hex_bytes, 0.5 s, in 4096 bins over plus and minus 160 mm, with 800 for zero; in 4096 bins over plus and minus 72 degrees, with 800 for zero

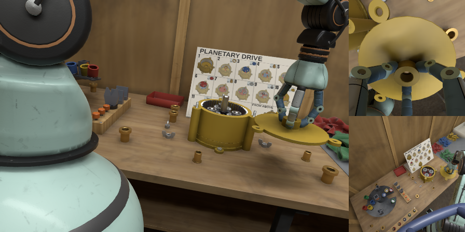R 319 190 564, -1 100 0, 47 1 -88, 34, tips 0 -25 146, 21 13 146, -23 13 146. Base. Camera 342, 4 35 94, 99 -12 0

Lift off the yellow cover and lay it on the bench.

7FB82DA9A800800800DBF800800800800800800800800800800800800
